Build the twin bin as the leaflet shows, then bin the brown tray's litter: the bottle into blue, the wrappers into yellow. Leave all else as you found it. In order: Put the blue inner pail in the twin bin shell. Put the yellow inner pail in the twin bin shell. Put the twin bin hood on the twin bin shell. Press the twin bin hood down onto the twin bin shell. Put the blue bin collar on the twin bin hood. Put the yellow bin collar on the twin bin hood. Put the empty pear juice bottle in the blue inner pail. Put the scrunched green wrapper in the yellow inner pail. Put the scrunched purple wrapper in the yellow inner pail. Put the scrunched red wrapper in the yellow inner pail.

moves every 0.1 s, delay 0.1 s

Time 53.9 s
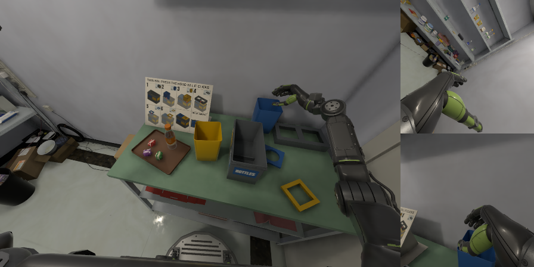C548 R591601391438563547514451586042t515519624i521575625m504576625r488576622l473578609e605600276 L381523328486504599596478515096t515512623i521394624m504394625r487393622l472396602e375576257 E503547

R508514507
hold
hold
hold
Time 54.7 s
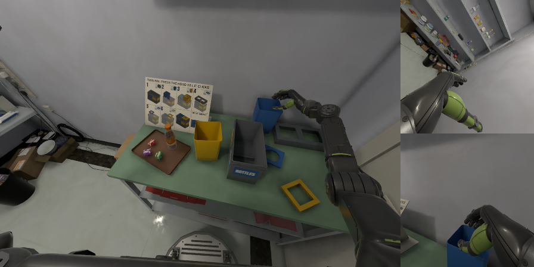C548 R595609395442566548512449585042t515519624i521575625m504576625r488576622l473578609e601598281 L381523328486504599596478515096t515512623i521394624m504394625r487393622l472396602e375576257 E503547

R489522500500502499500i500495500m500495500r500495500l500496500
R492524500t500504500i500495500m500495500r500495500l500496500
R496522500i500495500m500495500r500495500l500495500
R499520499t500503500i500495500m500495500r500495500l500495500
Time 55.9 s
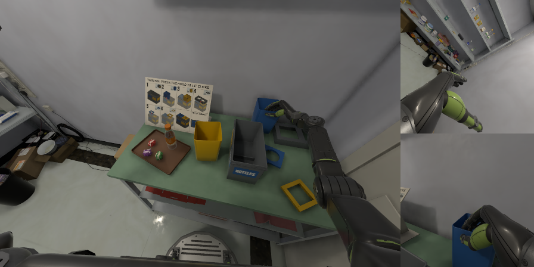C548 R591623396443566548512449585007t516533624i521555626m504556625r488555622l472559609e596604281 L381523328486504599596478515096t515512623i521394624m504394625r487393622l472396602e375576257 E503547

Rt500505500i500498500m500495500l500495500
Rt501508498i500494498m500499499r500495500l500494500
Rt502522491i499486493m500496497
Rt504536481i498479489m501493495
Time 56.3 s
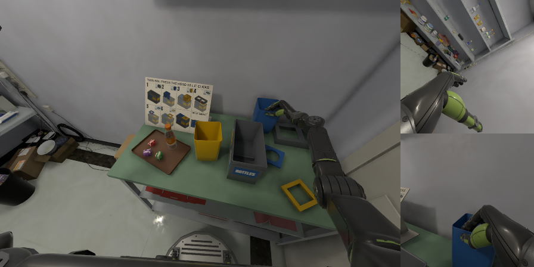C548 R591623396443566549513449585002t516535625i521553626m504551625r487550622l472552610e596604281 L381523328486504599596478515096t515512623i521394624m504394625r487393622l472396602e375576257 E503547

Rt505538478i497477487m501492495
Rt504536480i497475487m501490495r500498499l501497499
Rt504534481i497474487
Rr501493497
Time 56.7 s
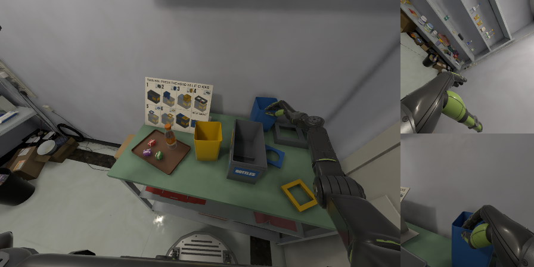C548 R591624396443567548512449585000t516540623i521553626m507551624r487548622l472549609e596604281 L381523328486504599596478515096t515512623i521394624m504394625r487393622l472396602e375576257 E503547

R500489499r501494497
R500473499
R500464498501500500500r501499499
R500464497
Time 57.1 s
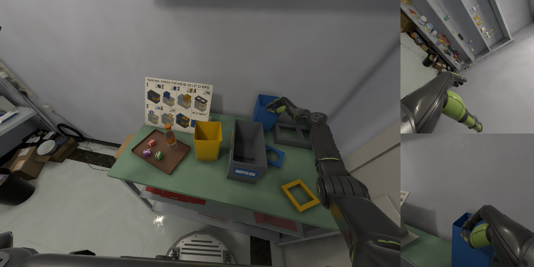C548 R591617396443566548513449585000t519541623i521553626m508549624r488544620l473547609e598603280 L381523328486504599596478515096t515512623i521394624m504394625r487393622l472396602e375576257 E503547

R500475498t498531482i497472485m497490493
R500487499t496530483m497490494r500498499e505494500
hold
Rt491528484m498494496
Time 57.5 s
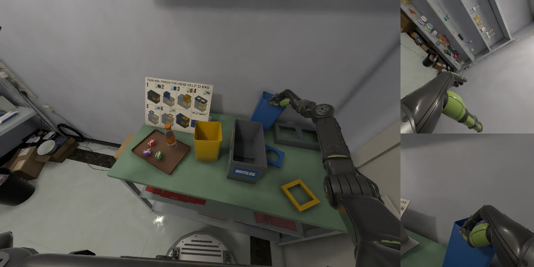C548 R591609396443566549513449585000t525544621i521554626m506547622r488543619l473547609e601600280 L381523328486504599596478515096t515512623i521394624m504394625r487393622l472396602e375576257 E503547

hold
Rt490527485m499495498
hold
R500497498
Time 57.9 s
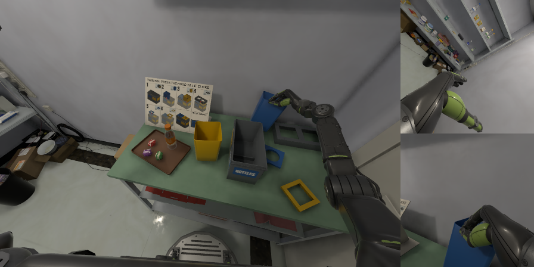C548 R591608396443566549513449585000t525544621i521554626m505546622r488542619l473547609e601600280 L381523328486504599596478515096t515512623i521394624m504394625r487393622l472396602e375576257 E503547

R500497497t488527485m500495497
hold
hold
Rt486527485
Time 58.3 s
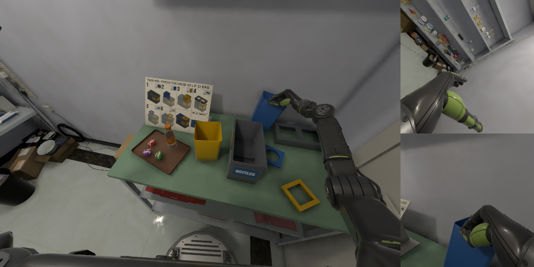C548 R591608395443566549513449585000t524544622i521554626m503546622r488542619l473547609e602600279 L381523328486504599596478515096t515512623i521394624m504394625r487393622l472396602e375576257 E503547

R500500499
R500508499
R500517499i497472486m502495496
R498520498
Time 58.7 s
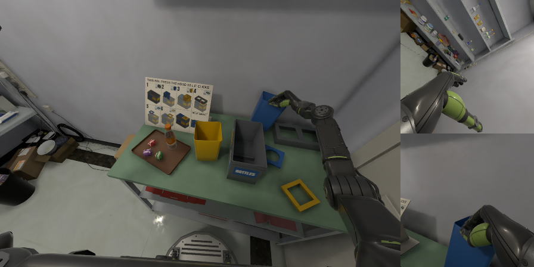C548 R591611396443566549513449585000t523544622i521554627m503546623r488542619l473547609e601601279 L381523328486504599596478515096t515512623i521394624m504394625r487393622l472396602e375576257 E503547

R495518497i497470484m501494496
R491514495
R487510494
R486508493
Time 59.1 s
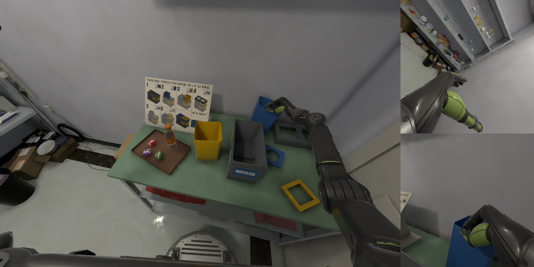C548 R588619394443566549513448585000t523544622i521555627m504547623r488542619l473547609e599604278 L381523328486504599596478515096t515512623i521394624m504394625r487393622l472396602e375576257 E503547

R486508493
R486508493
R487508494
R492504496
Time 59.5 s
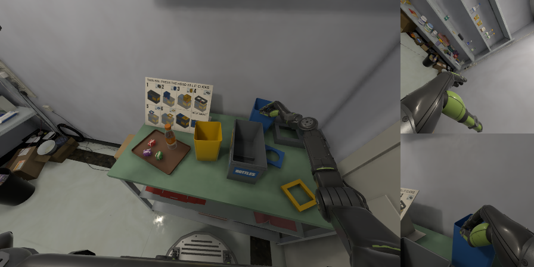C548 R582622392443566549513448585000t523544622i521554627m504547623r488542619l473547609e598609275 L381523328486504599596478515096t515512623i521394624m504394625r487393622l472396602e375576257 E503547

hold
hold
R501501499500500501500
hold
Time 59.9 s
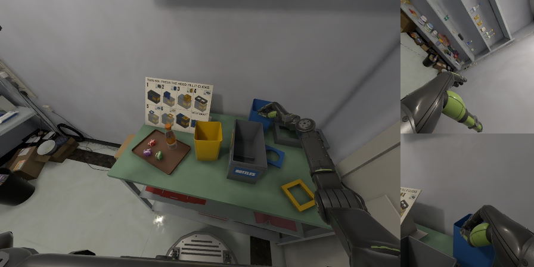C548 R581623392443566549512448585000t523544622i521554627m504548623r488542619l473547609e597610274 L381523328486504599596478515096t515512623i521394624m504394625r487393622l472396602e375576257 E503547

hold
Rt493522488i498477489m501494497
Rt496508497i499492497m500498499
Rt500499500i500501500m500501500r500501500l500501500
Rt499497500i500503500m500503500r499504500l500503500
Rt499494500i500505500m500504500r499504501l499505500
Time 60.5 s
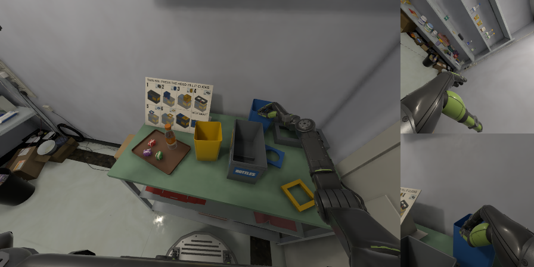C548 R581623392443566549513448585000t524543622i521556627m504550623r488543619l473548609e597610274 L381523328486504599596478515096t515512623i521394624m504394625r487393622l472396602e375576257 E503547

Rt494485501i500511498m500511500r499517501l499518501
Rt492484502i500511499m499514502r499515502
Rt494492502i500506499r500510500
Rt496498501i500501500r501509501l501505500
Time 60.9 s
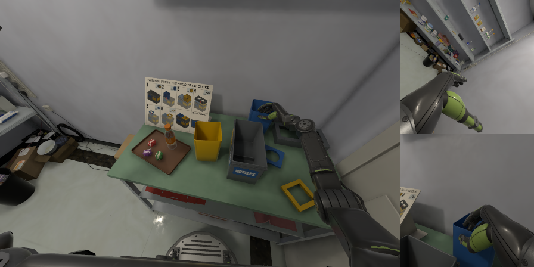C548 R581623391443566549513448585022t518528624i521567626m504562624r486559621l472564610e597610274 L381523328486504599596478515096t515512623i521394624m504394625r487393622l472396602e375576257 E503547

Ri500498500
hold
hold
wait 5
R500500499500503500500
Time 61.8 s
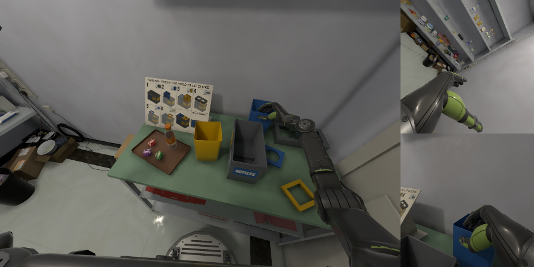C548 R581623392443566549513448585022t515528624i521566626m504565625r488566621l472567610e597610274 L381523328486504599596478515096t515512623i521394624m504394625r487393622l472396602e375576257 E503547

R499501500500506500500
R498502500500508499500
R498500500500508499500
R498500500500506500500
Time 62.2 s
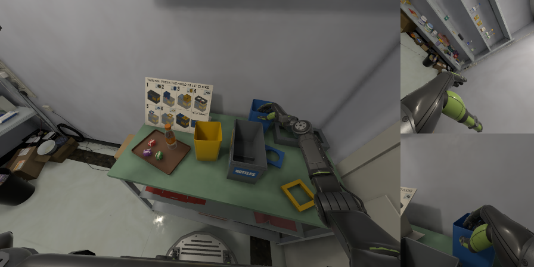C548 R581624392447566553519448584022t515528624i521566626m504565625r488566621l472567610e597612272 L381523328486504599596478515096t515512623i521394624m504394625r487393622l472396602e375576257 E503547

R499500500500505500500
hold
hold
hold
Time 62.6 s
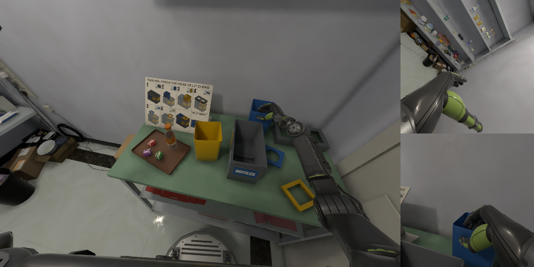C548 R580625393451567556525448582022t515528624i521566626m504565625r488566621l472567610e597613271 L381523328486504599596478515096t515512623i521394624m504394625r487393622l472396602e375576257 E503547

R502500497500499501500t500505500i500494500m500495500r500495500l500494500
R503500496500498501500e506496499
R503500497500498500500t500505500i500494500m500495500r500495500l500494500
Rt500504500i500494500m500495500r500495500l500494500
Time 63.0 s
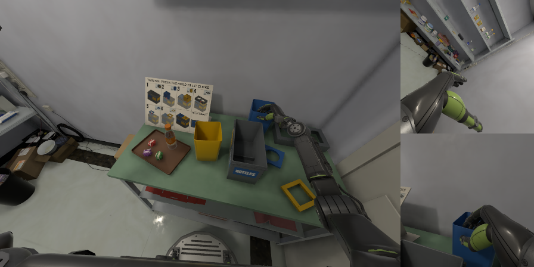C548 R581625392450566556524449583015t515531624i521561626m504562625r488562621l472563610e598612270 L381523328486504599596478515096t515512623i521394624m504394625r487393622l472396602e375576257 E503547

Rt500504500i500494500m500495500r500495500l500494500
R500498499t500504500i500494500m500495500r500495500l500494500
Rt500504500i500494499m500495500r500495500l500495500
Rt500499500i500498499m500495500r500495500
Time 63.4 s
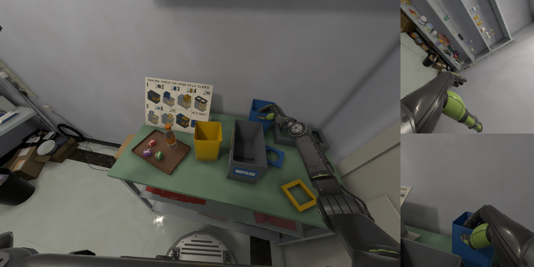C548 R581625392450567555523449583005t515535624i521555626m504556625r487556622l472556610e599612270 L381523328486504599596478515096t515512623i521394624m504394625r487393622l472396602e375576257 E503547

Rt500508497i500493497m500499499r500494500l501496499
Rt502524490i499486494m501496497r500495500
Rt504537481i498479490m501493495
Rt505538479i498476489m501492496
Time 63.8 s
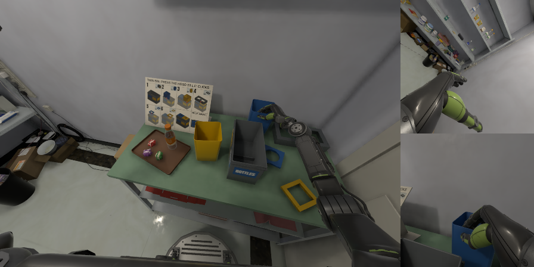C548 R581625392450567555523449583000t516538624i521554626m504552624r487549622l473551609e599612270 L381523328486504599596478515096t515512623i521394624m504394625r487393622l472396602e375576257 E503547

Ri497475488m500492496l500499500
Ri497474487m500491495r501494497
Ri497473486
R500495499l500499500
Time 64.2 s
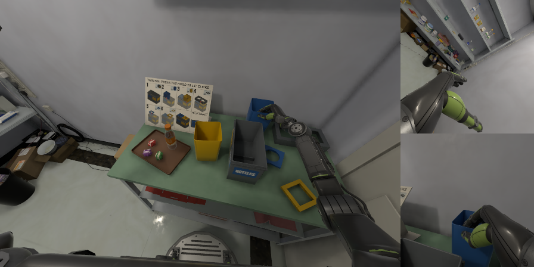C548 R581625392450567555523449583000t516541623i522554626m503551624r487548622l473550609e599612270 L381523328486504599596478515096t515512623i521394624m504394625r487393622l472396602e375576257 E503547

R500482499
R500468498
R501463498
R501469498
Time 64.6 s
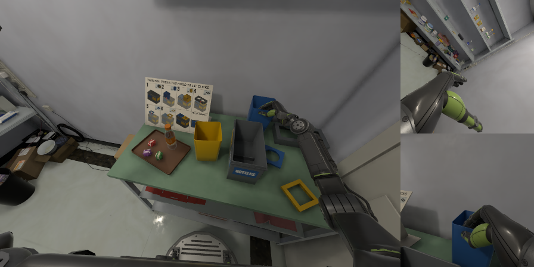C548 R581618392450566555523449583000t516540623i522554626m503550623r487546621l473549609e600610270 L381523328486504599596478515096t515512623i521394624m504394625r487393622l472396602e375576257 E503547

R500481498
R501492499
R501498499
hold
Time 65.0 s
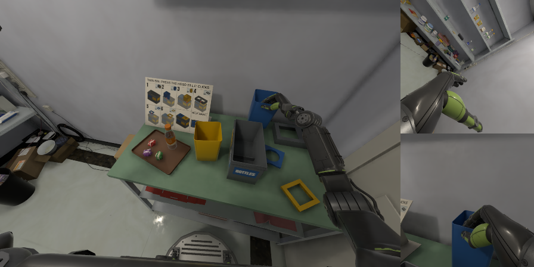C548 R581610392450567555523449583000t516540623i522554626m503550623r487546621l473549609e602608272 L381523328486504599596478515096t515512623i521394624m504394625r487393622l472396602e375576257 E503547

R501497497t503535480r501497499l500499500
R503486491
R505473484
R507463479500499500500
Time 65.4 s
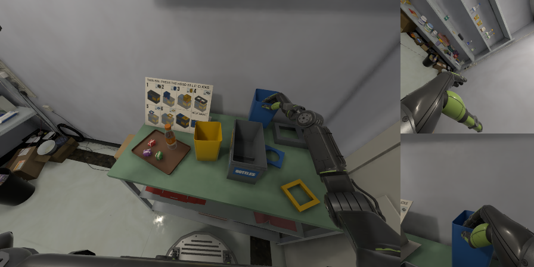C548 R581608390450567555523449583000t516540623i522554626m503550623r488546621l473548609e603608270 L381523328486504599596478515096t515512623i521394624m504394625r487393622l472396602e375576257 E503547

R508459476
R509457475
R508457475500499499500
R508457476
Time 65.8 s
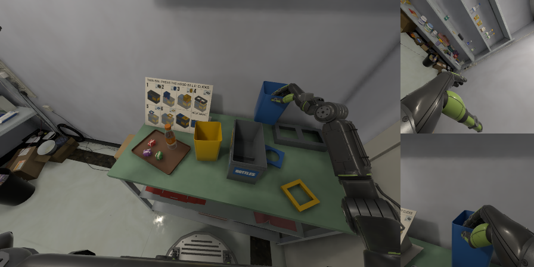C548 R585591381449567555523449583000t516540623i522554626m503550623r488546621l473548609e610604266 L381523328486504599596478515096t515512623i521394624m504394625r487393622l472396602e375576257 E503547

R508457476500499500500
R509457475499499500500 L500499499
R508459476t502535481i497473486m502491495r501496498
R507465480500499500500
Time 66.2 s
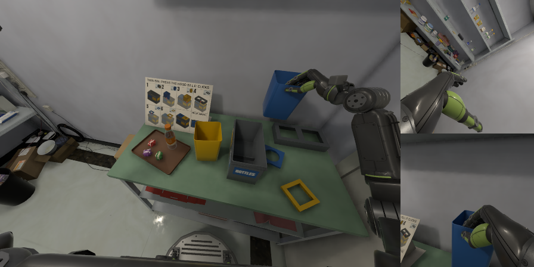C548 R589573371449567554522450584000t516540623i522554626m503550623r488546621l473548609e617597264 L381523328486504599596478515096t515512623i521394624m504394625r487393622l472396602e375576257 E503547

R505474485
R502486491
R501494496
hold
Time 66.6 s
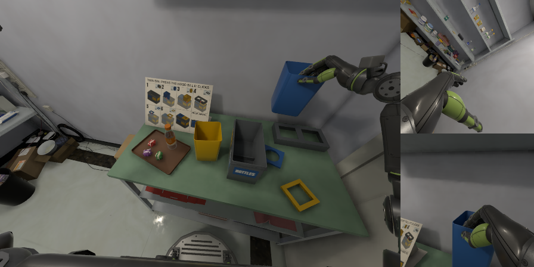C548 R591562365449567553521450584000t516540623i521554626m503549623r488545621l473548609e621592263 L381523328486504599596478515096t515512623i521394624m504394625r487393622l472396602e375576258 E503547

hold
R500499499
B498506500
B493517500
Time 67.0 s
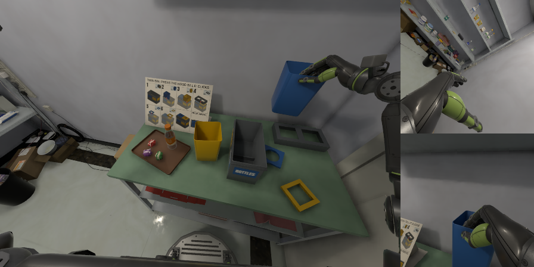C548 R591562365449567553521450584000t516540623i521554626m503549623r488545621l473548609e621592262 L381523328486504599596478515096t515512623i521394624m504394625r487393622l472396602e375576257 E503547

B488529500
Rr500498499 B483540500
B480548501
B477555501
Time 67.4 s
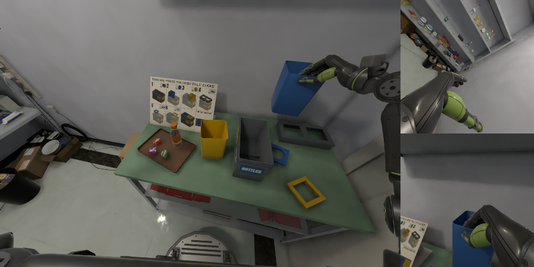C548 R590562365448567553521450584000t516540623i521554626m503549623r488545621l473548609e619592262 L380523327486504599596478515096t515512623i521394624m504394625r487393622l472396602e373576256 E503547

B476557501
B477557500
B478554500
B480549500
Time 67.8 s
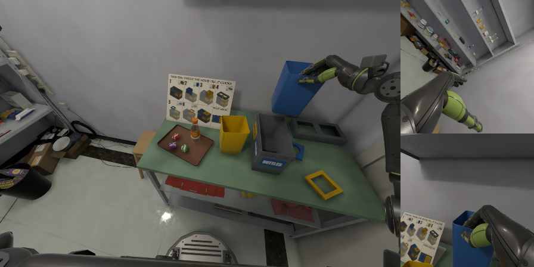C548 R591562365449567553521450584000t516540623i521554626m503549623r487545621l473548609e622592263 L381524328486504599596478515096t515512623i521394624m504394625r487393622l472396602e376576258 E503547

Rt501535481i498472486 B483540501
B487530501
B492519500
hold
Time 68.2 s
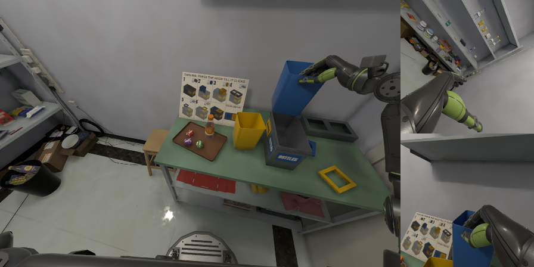C548 R592562365449568553521450584000t516540624i521553626m503549623r487545621l473548609e623592263 L381524328486504599596477515096t515512623i521394624m504394625r487393622l472396602e377576258 E503547

hold
hold
hold
hold
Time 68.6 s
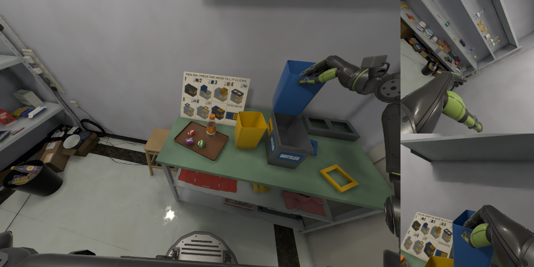C548 R592563365449567553521450584000t515540624i521553626m503549623r487545621l473548609e621592262 L381523328486504599596478515096t515512623i521394624m504394625r487393622l472396602e375576258 E503547

hold
hold
Rt501535480m502491494r501499499
hold
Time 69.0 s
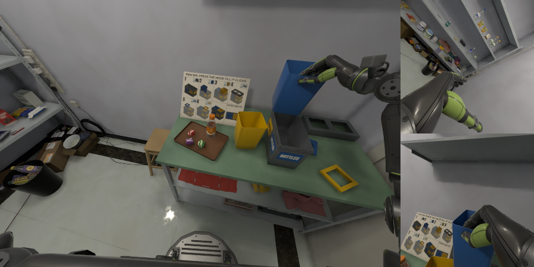C548 R591562365449567553521450584000t515540624i521553626m503549623r487545621l473548609e621592263 L381524328486504599596478515096t515512623i521394624m504394625r487393622l472396602e376576258 E503547

hold
R504505487
R508512474500499500500
R512518465
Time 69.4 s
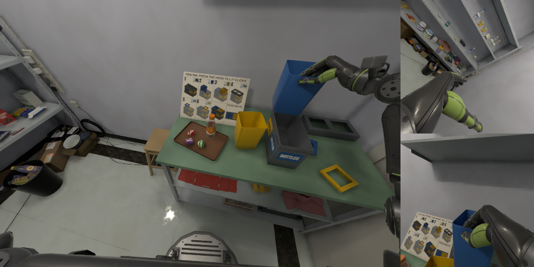C548 R592563363449567553521450584000t515540624i521553626m502549623r488546621l473548609e622593260 L381523328486504599596478515096t515512623i521394624m504394625r487393622l472396602e375576257 E503547

R514519461499499499500
R514521461499499499500m503490494
R513520463499498500500e497517463
R510517469
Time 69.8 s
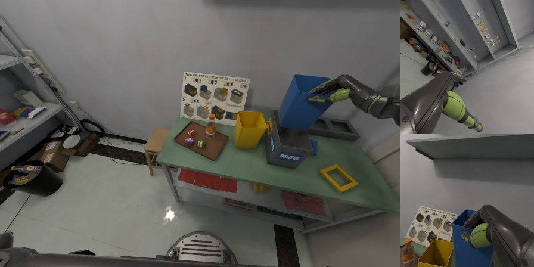C548 R598572348449568552520451585000t515540624i521553626m502549623r488546621l473548609e626597242 L381523328486504599596478515096t515512623i521394624m504394625r487393622l472396602e375576258 E503547

R508512477i498473485m501492495
R504506487
hold
R500499499t501535481m503490494r500499500
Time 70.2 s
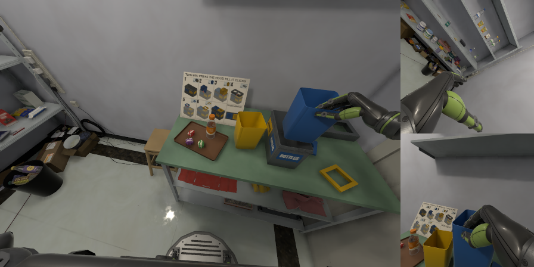C548 R601578338448568551519451585000t515540624i521553626m502549623r488546621l473548609e623603233 L381524328486504599596478515096t515512623i521394624m504394625r487393622l472396602e375576258 E503547

hold
hold
hold
R503506500498498500500
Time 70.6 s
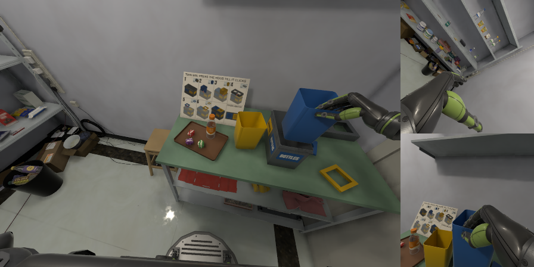C548 R601578338448569551519452585000t515540624i521553626m502549623r488547621l473548609e623603233 L381524328486504599596478515096t515512623i521394624m504394625r487393622l472396602e375576258 E503547

R506515501496496500500
R505524500497497500500
R502530499
R500536499
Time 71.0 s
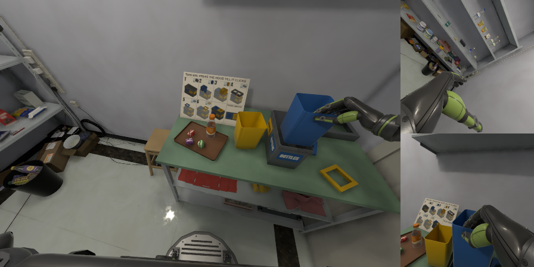C548 R603584339446570546516455588000t515540624i521553626m502549623r488547622l473548609e623604233 L381524328486504599596478515096t515512623i521394624m504394625r487393622l472396602e375576258 E503547

R500539499500500500500
R499540499
R500538499
R501534499
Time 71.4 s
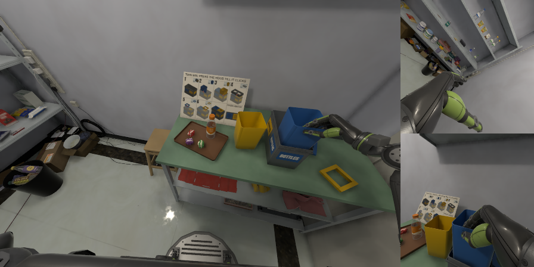C548 R603602339445571545516456588000t515540624i521553626m502549623r488547622l473548609e617612229 L381524328486504599596478515096t515512623i521394624m504394625r487393622l472396602e375576258 E503547

R500529499
R500526499
R500521499
R500518499
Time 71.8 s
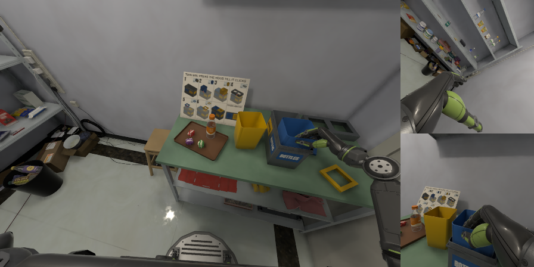C548 R603616338446571545516456588000t515540624i521553626m502549623r488547622l473548609e611617226 L381524328486504599596478515096t515512623i521394624m504394625r487393622l472396602e375576258 E503547

R500515499
R500509499
hold
hold
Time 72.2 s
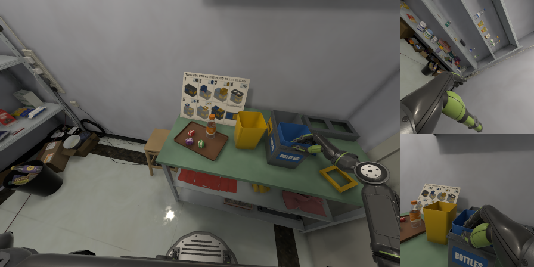C548 R603623338445571545516456588000t515540624i521553626m502549623r488547622l473548609e609619226 L381524328486504599596478515096t515512623i521394624m504394625r487393622l472396602e375576258 E503547

R500501500t500519493i499485494m502494497
R500502500t500499500i500499500m500499500r500499500
R500503499t500498500i500502500m500502500r500502500l500502500
R500504499t499496499i499503499m499504499r500505500l500505500
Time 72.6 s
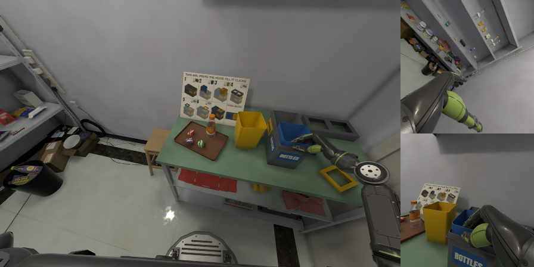C548 R603623339446571545516456588000t516539624i522554627m502550624r488547622l473548609e609619226 L381524328486504599596478515096t515512623i521394624m504394625r487393622l472396602e375576258 E503547

Rt498489500i500510499m499509499r499517500l499511500
Rt498474501i500523499m500523501r499525501l499526501
Rt497470501i500521498m501519502r499521500
R499500499t497474501i500510499
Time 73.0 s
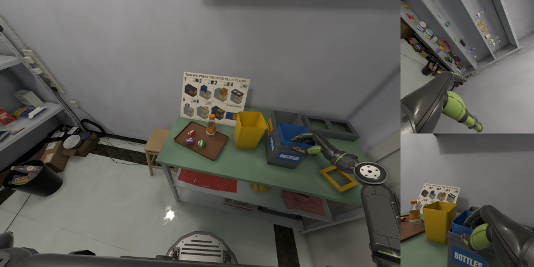C548 R603623339446571546516455588015t517534622i521566626m501561624r487562622l472561610e609620226 L381524328486504599596478515096t515512623i521394624m504394625r487393622l472396602e375576258 E503547

R500484499t499496500m502505501r501506499l501506499
R498471500t500505501i500498501r501503500
R489467507501498500500t501507501
R478473514502496501500m501501500l500501500
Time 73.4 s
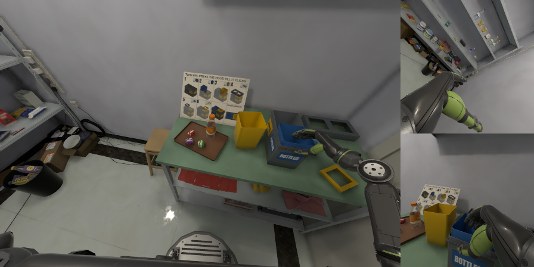C548 R603618339446571545516456588047t514514624i521576625m503575625r487575621l473577609e611618226 L381524328486504599596478515096t515512623i521394624m504394625r487393622l472396602e375576258 E503547

R469484521502495501500
R463494526502495500500t500501500
R461499528503494500500
R461500528503494501500
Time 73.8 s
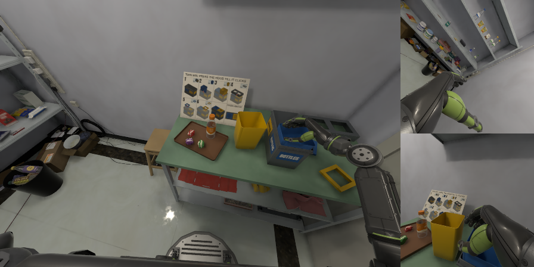C548 R590610347442569543510454588043t515518625i521576626m504576625r487576622l473578609e611617236 L381524328486504599596478515096t515512623i521394624m504394625r487393622l472396602e375576258 E503547

R460500527503494501500
R461499526503495500500
R468499521503496500500
R476499516502496500500
